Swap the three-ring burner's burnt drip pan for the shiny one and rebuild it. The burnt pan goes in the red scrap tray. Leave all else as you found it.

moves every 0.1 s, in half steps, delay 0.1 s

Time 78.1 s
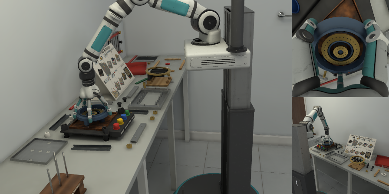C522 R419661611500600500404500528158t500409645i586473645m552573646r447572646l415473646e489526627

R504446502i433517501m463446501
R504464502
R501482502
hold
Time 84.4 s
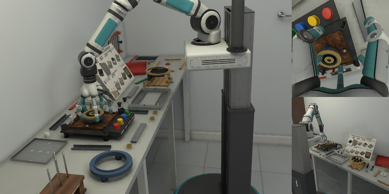C522 R424653595500600500400500502122t500428647i589471645m540555647r460555647l436479647e495520621

R477500577502492499500t500503500i489504501
R484514554t500502500i489503500
R492522529501498502500i490503500
R497522511i490503500
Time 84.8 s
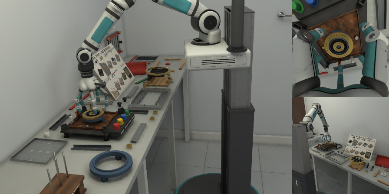C522 R419654609501600500400501498121t500431647i577475647m540555647r460556647l435479647e492522627

R500514504t500505500i491503501m494491500r507490500l511504500
R502504503500500500500t500520499i471510500m481474496r519473496l531510496
Rt500499500i500500499m501501500r499501500l499500500
Ri502499499
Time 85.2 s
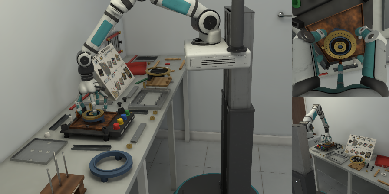C522 R419658611500600500400500497091t500442647i557482648m530542646r470541646l451484646e491524627

Rt500490500i509497499m510514501r490514501l483494501
Rt500495499i505499499m506508499r494508499l491497499
R503500501t500498500
R503512501l498499500
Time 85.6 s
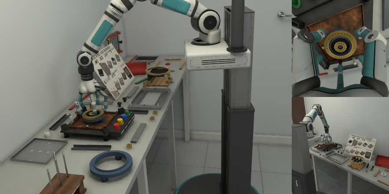C522 R419658611500600500400500497118t500433646i564479647m539554647r461554647l436479647e491524627

R504524500
R504534500
R504538502
R504534502
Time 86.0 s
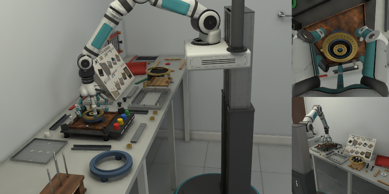C522 R419662610500600500400500497122t500431647i565479646m540556646r460556646l435479647e489527626

R501526502
R501512502
hold
hold
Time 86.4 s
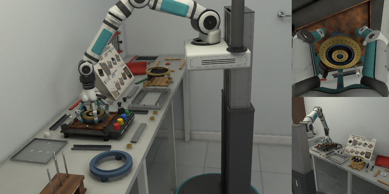C522 R419669611500600500400500497122t500431647i565479646m540556646r460556646l435479647e487531626

Rt500504500i497500500m498497500r502498500l502501500
Rt500508500i494502500m496495500r504495500l505502500
Rt500511500i491503500m494492500r506492500l508503500
Rt500510500i490503500m494491500r507491500l510503500
Ri489503500m493490500r507490500l511504500
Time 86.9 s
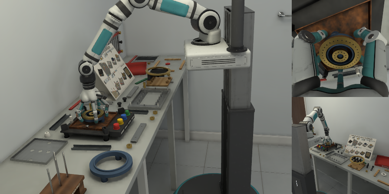C522 R419668611500600500400500497107t500440647i559481646m536550646r464550646l440481647e487531626

R503498501t500494500i499500500m499499500r501498500l501500500
Rt500510499i478507497m486481497r514480497l523508497
Rt500528494i459514487m474464487r526463487l543514487
R504496502t500539489i447518477m467455477r534454477l555519477
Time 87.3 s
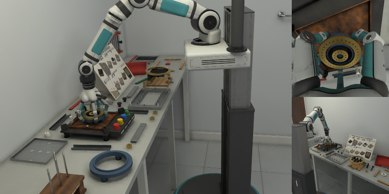C522 R419668611500600500400500497101t500441647i555482647m534546646r465548646l443481647e487531626

R504488502
R504476502t500536490
R503464501t500535490r532454477
R503454501m467456477
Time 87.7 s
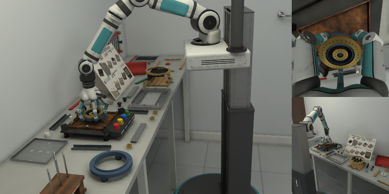C522 R419666611500600500400500497099t500443646i554482646m534546646r466548646l444481647e488530626

R501444502
R501440502
R501448502
R501464502
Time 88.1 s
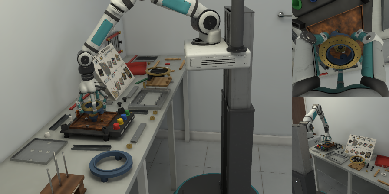C522 R419655610500600500400500497099t500442646i554482646m534546646r466547646l444481647e492522627

R501482502
hold
hold
hold
R497496488
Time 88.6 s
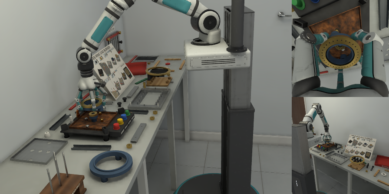C522 R419653610500600500400500497099t500442646i554482646m534546646r466547646l444481647e492521627

R490498469
R480502437
R471506412
R469510392
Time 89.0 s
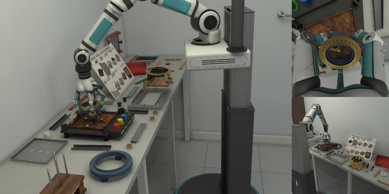C522 R415654601500600500400500497099t500442646i554482646m534546646r466547646l444481647e490527621

R472510383
R485510377i449518477l553520477
R500510375
R518510376
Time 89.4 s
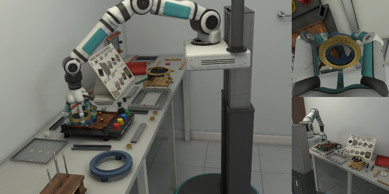C522 R410658575501600501400501497099t500442646i554482646m534546646r466547646l444481647e489541608

R527510384
R528520405
R522532430
R512550459
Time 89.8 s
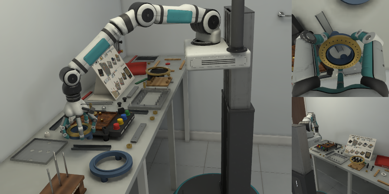C522 R415663551500600501400500497099t500442646i554482646m534546646r466547646l444481647e492553597

R506560482
R505556497
R503538501
R503522501
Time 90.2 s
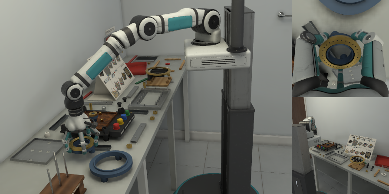C522 R416676547500600501400500497099t500442646i554482646m534546646r466547646l444481647e491565596

R504514502m466457477r531453477
R504506502
hold
R502496503
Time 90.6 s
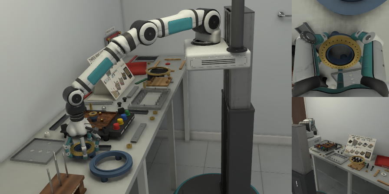C522 R416679547500600500400500497099t500442646i554483646m533546646r466547646l444481647e491567596

hold
R502500503t500527494i459514486m473465486r526463486l542517486
Rt500509499i485505498m490487498r509486498l515506498
R504502502t500499500i500500501m500500501r500500501l500500501
hold
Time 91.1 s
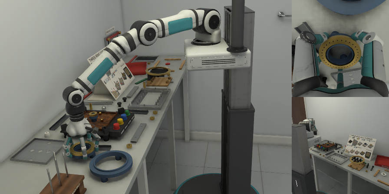C522 R416679547500600500400500497101t500441646i554482646m533546646r465548646l443480647e491568596

R505502504i501500500m500501500r500501500l500500501
Rt500499500m500500499l500501500
Rt500498500i502500500m501502500r499502500l498500500
Rt500494500i507498500m504506500r497505500l494499499
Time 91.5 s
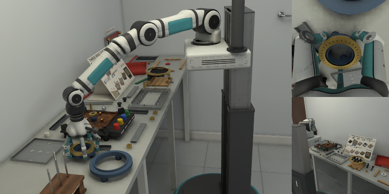C522 R416679547500600500400500497105t500439646i556482647m535548646r464550647l441480647e491568596

R504496502t500493500i510497500m506508500r495507500l492498499
R504482502i507498500m504505500r497504500l495499500
R504466502t500504500i498501500m499498500r501498500l502501500
R502444503t500509500i491503500m495493500r505493500l507503500
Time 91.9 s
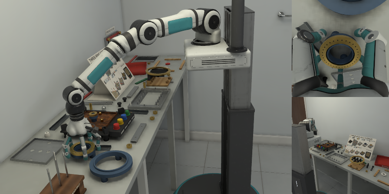C522 R416678547500600500400500497119t500433646i564479647m539555647r460555647l435478647e491566596

R504430510t500512500i489503500m493490500r506491500l511504500
R502426527500502500500t500510500i490503500m493490500r507491500l511504500
R504432549500504500500t500505500i490503500m493490500r507491500l511504500
R505448577500506500500t500504500i489503500m493491500r507490500l511504500
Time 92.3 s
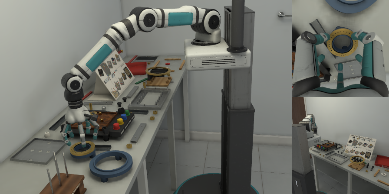C522 R416662552500600500400500498092t500446646i552483647m531543647r468545647l447483647e492548599

R507466602500506500500t500505500i488504500m493490500r507490500l511504500
R507476618500508500500t500509500i488504500m493490500r507490500l512504500
R507478625500508500500t500511500i489504500m494491500r507490500l512504500
R507480625502508499500t500511500i495502500m497496500r503495500l505501500
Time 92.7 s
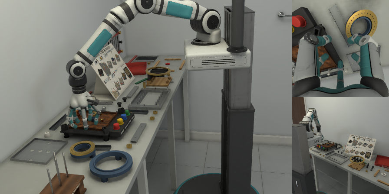C522 R417657573499600500400499503072t500452647i540487647m524534647r475535647l458487647e492535607

R507480625502508499500t500507500i496501500m498497500r503496500l505501500
R506480621502508499500t500505500l503501500
R508482612500508500500i495502499m497496499r503496499l505501499
R508494589500506500500t500510496i484505494m490487494r510487494l515505494
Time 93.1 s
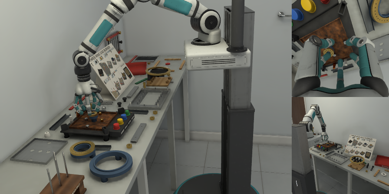C522 R418653599500600500400500509059t500462646i535488647m522530647r478530647l465489647e492524620

R507508564502504499500t500502500i500500499m500499500r500499500l501500500
R503520536502504499500i503499501m502503501r498503501
R501524516l493498503
R501516506
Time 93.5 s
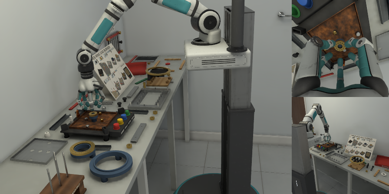C522 R419657611500600500401500513054t500465646i533489646m520528646r480528646l467489646e491523627

Rr499501500
hold
hold
R501510502
R501526502
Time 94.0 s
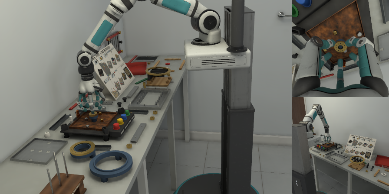C522 R419657611500600500401500513056t500464646i534489647m521529646r479529646l466489647e491524627

R501536502
R504538502
R504534502
R504526502
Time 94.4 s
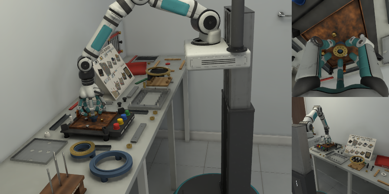C522 R419665611500600500401500513056t500464646i534489647m521529646r479529646l466489647e488529626

R501514502
hold
hold
Rt500501500i498501500m499499500r501499500l502501500
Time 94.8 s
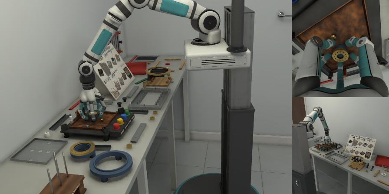C522 R419669611500600500401500513056t500464646i534489647m521529646r479529646l466489647e487531626

Rt500505500i495502500m497496500r503496500l505502500
Rt500508500i491503500m495493500r505493500l509503500
Rt500511500i489503500m494491500r506491500l511503500
Rt500511500i490503500m493490500r507491500l511503500
Rt500507497i488504494m493490495r507491495l512504494
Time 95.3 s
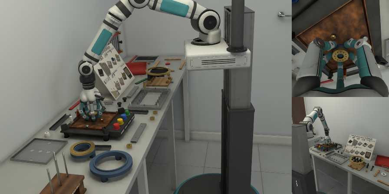C522 R419669611500600500401500513039t500473647i526492647m516523647r483523647l474492647e487531626

Rt500519488i471509480m483477482r517477482l528509481
Rt500530477i458513463m475466465r525465464l541513463
R501496502t500532477i457513463m475466465r525465465l542514463
R503486501
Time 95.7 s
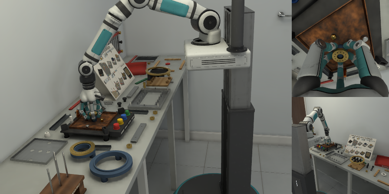C522 R419669611500600500401500513034t500475645i524493646m515520645r485521645l476492646e487531626

R503476501m476466466l541515464
R501468502
R502460503
R501448502
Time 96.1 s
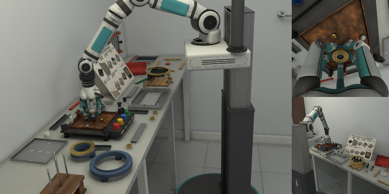C522 R419664611500600500401500513034t500475645i524493646m514520645r486521645l477492645e489527627

R503444501
R503452501
R502468503
R502484503
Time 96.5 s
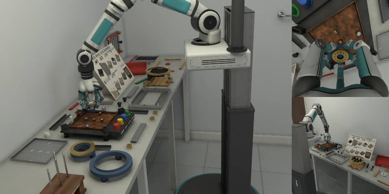C522 R419654611500600500401500513034t500475645i524493646m514520645r486521645l477492645e492521627

hold
hold
hold
R513498490
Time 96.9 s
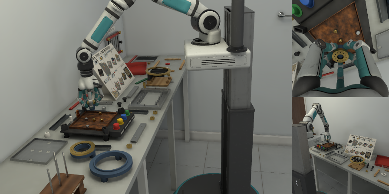C522 R419653611500600500401500513034t500475645i524493646m514520645r486521645l477492645e492521627

R527498476i457511463r524465466l541515464
R552500454
R569500434
R583500418
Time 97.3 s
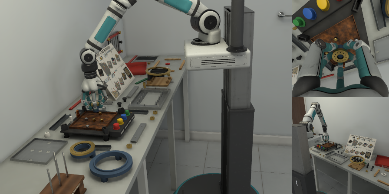C522 R426654603500600500401500513034t500475645i524493646m514520645r486521645l477492645e495519624

R590502414
R593504412
R593502412
R593502412
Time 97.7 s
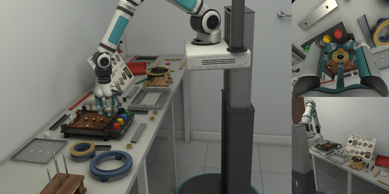C522 R445655584500600501401500513034t500475645i524493646m514520645r486521645l477492645e502513614

R592504413
R588508415499498498500
R584514420
R569534436
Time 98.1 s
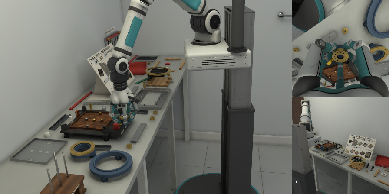C522 R466657563500600501401500512034t500475645i524493646m514520645r486521645l477492645e513512600

R550554455i457510463r523464466l541516464
R526570474
R514574489
R506562499
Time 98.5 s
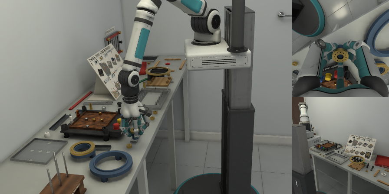C522 R473672555501600501401500512034t500475645i524493645m515520645r485520645l477492645e511521592

R504542502
R501526502498500501500
R501518502
hold
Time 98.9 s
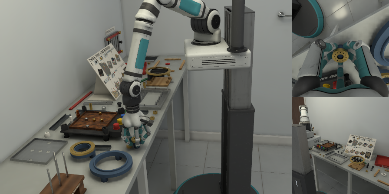C522 R474679555500600500401500512034t500475645i524493645m515520645r485520645l477492645e509527589

hold
R504498502
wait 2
R501498502
R501500502t500517491i474505485m486480486r513479486l524510485
Rt500501500i499500500m500499500r500499500l501500500
Rt500499500i500500501m500501500r500500501l500500501
Ri500500499r500501500l499500500
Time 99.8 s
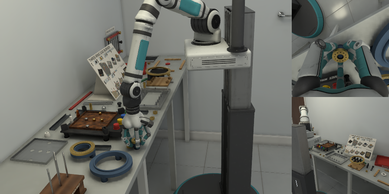C522 R474679555500600500401500512038t500473646i526492647m516522646r484522646l475491647e509527589

Rt500500499i500500499m500500499r500500499
Rt500500499i500500499r500500499l500500499
Rt500496500i504498500m503503500r497503499l496499499
Rt500493500i507497500m504506500r496505500l493498499
R501492502t500492501i507497500m505507501r495505501l492498500
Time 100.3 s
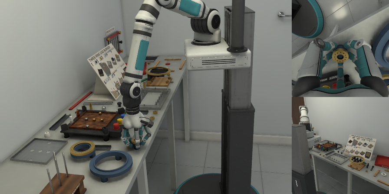C522 R474680555500600500401500512042t500471645i528491646m517523645r483524645l473491646e509527589

R501476502t500496501i504498500m503504501r497503501l495499501
R502458503t500497501i504499501m503503501r497503501l496499501
R502446503t500494501i505498501m503505501r496505501l494498501
R499444506t500491500i508497500m505507500r495508500l492497500
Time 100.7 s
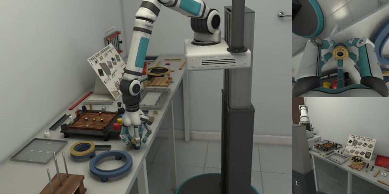C522 R474675556500600500401500512054t500465646i533489646m521528646r479528646l466489646e510524591

R494450509t500489500i510497500m506509500r494509500l490497500
R486458516500502500500t500489500i511496500m507510500r493510500l489496500
R479466523t500489500i512496500m507510500r493510500l488496500
R472474531500502500500t500488500i512496500m507510500r493510500l488496500
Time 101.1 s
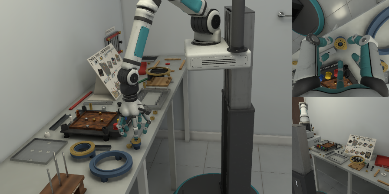C522 R472665557500600500401500512076t500454646i543486646m527537646r473537646l457486646e513516595

R465482538500502500500t500488500i512496500m507510500r493510500l488496500
R457488545500504500500t500488500i512496500m508510500r493510500l488496500
R452492551500504500500t500489500i512496500m508510500r492510500l488496500
R449492555501504502500t500489500i512496500m508510500r492510500l488496500
